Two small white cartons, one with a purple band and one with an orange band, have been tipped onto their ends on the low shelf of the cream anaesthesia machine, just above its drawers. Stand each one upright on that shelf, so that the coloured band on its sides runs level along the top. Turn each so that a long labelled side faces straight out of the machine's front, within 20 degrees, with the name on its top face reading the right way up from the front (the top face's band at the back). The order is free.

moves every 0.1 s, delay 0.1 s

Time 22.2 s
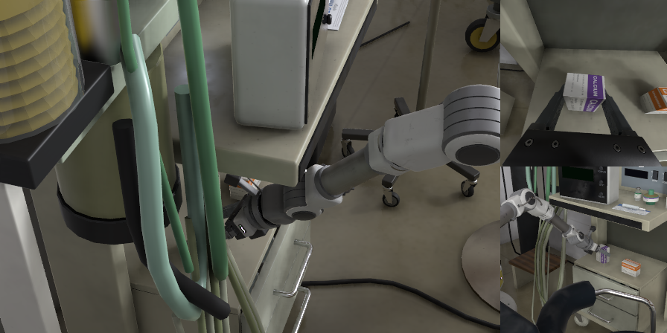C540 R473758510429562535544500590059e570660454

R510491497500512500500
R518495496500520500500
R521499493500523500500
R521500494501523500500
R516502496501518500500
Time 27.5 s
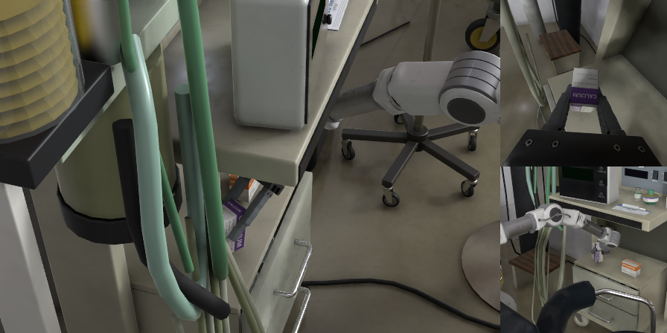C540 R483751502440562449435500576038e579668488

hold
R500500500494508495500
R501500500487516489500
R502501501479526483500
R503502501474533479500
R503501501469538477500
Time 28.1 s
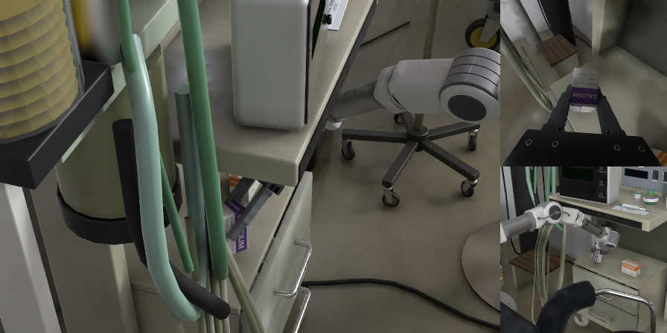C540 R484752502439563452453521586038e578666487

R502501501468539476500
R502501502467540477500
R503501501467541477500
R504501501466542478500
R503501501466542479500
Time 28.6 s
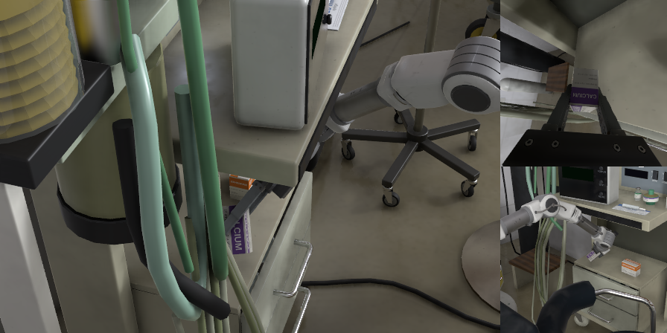C540 R485752503435565461531570565038e578659483

R503501502466542481500
R503501502465543481500
R503502501465542482500
R503501501465543483500
R503502501465543485500
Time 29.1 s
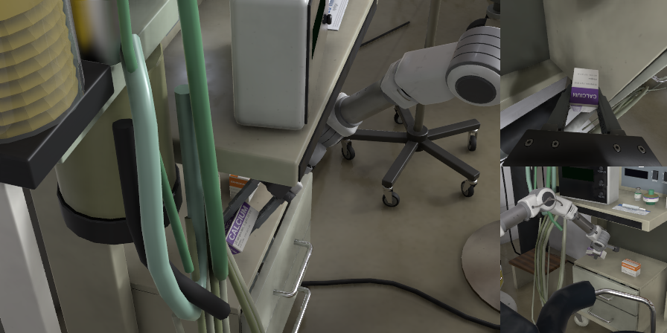C540 R487753504433568470574563479038e578654480

R503504501465543486500
R503509501467540487500
R503513501471536489500
R503516501479526493500
R502516501487516496500
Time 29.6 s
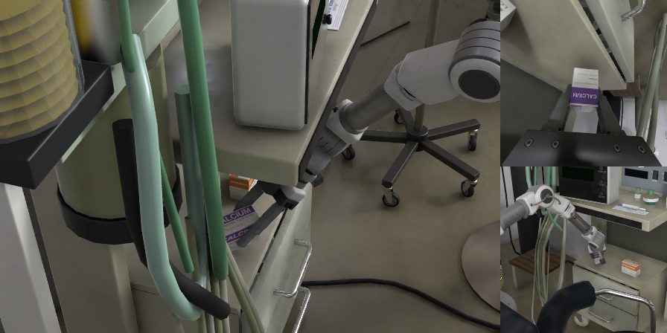C540 R488756504433571478543513410038e578652479

R501514501494507498500
R500512500497503500500
R500507500
R500503500
hold
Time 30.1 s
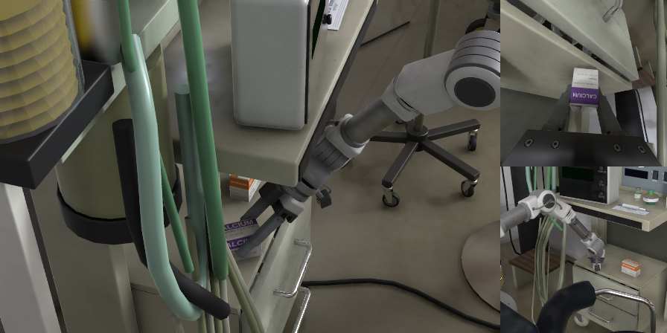C540 R489763505432570480528500404038e577656480

hold
R500500500500500500519
hold
hold
hold
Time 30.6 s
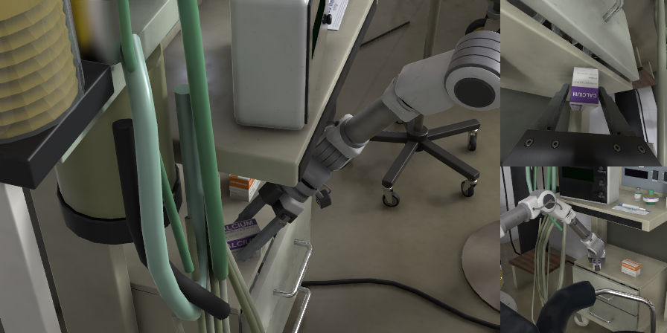C540 R489763505432570480528500404057e577656480

R506501501
R517502504
R523503508500501500500
R522503512500503500500
R514503516500506500500e503496503
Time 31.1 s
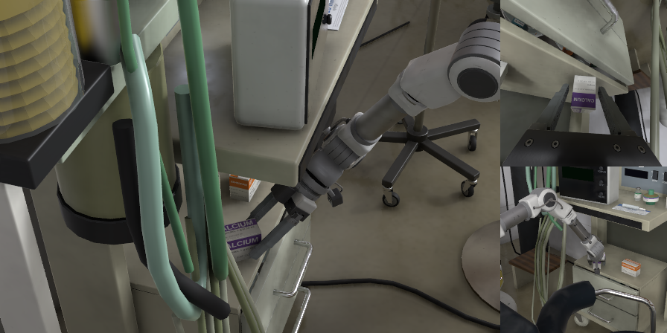C540 R495764507432570480527500404057e578654482

R506502520500510500500
R499501523500515499500
R497500527500520499500
R494499527500523500500
R492500524500524500500
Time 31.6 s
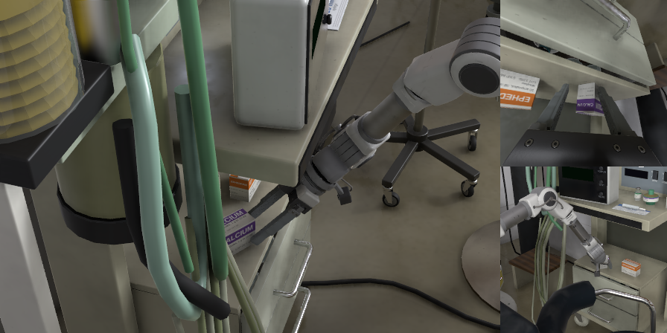C540 R496765518429571498503500400058e579652483

R490500519500522500500
R490500515500518500500
R493500510501512500500
R496500504
hold
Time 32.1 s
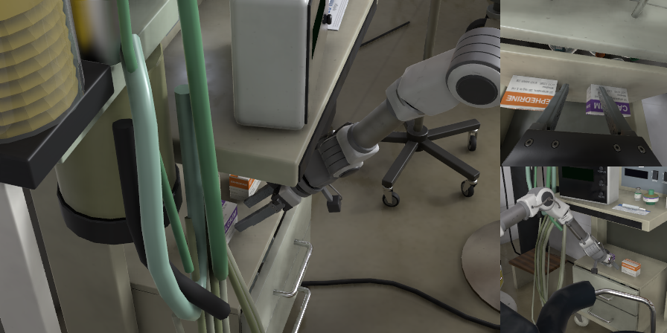C540 R492765526432571519473500404057e577654479

R500500501500501500500
hold
hold
R510497497500499500522
R522495493
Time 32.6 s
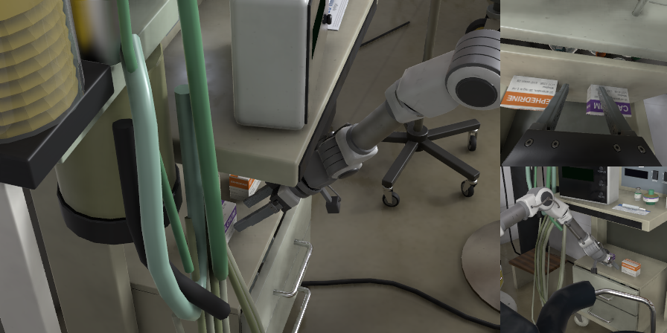C540 R492765526432571520472500404057e577654478

R536493487e499479480
R545494483e499478476
R551494481
R549496482
R538498485
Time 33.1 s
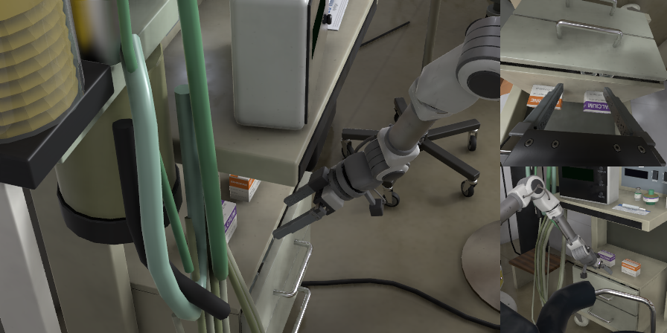C540 R513761519432571519473500404079e577644469

R526499490
R512500495
hold
hold
hold
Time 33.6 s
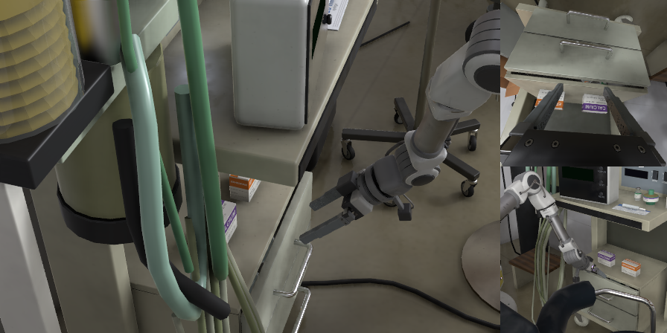C540 R522761516432571519473500404079e578640466

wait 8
R501500500
hold
hold
hold
hold
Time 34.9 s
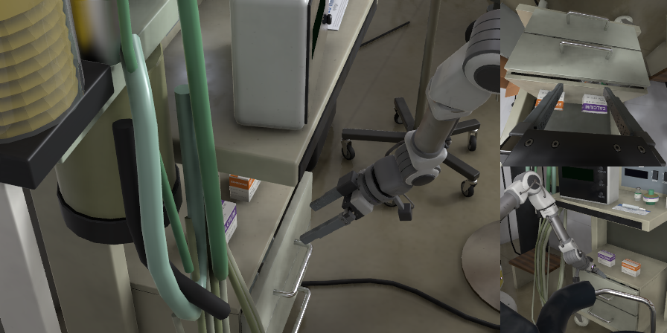C540 R523761516432571519473500404079e578640466

done
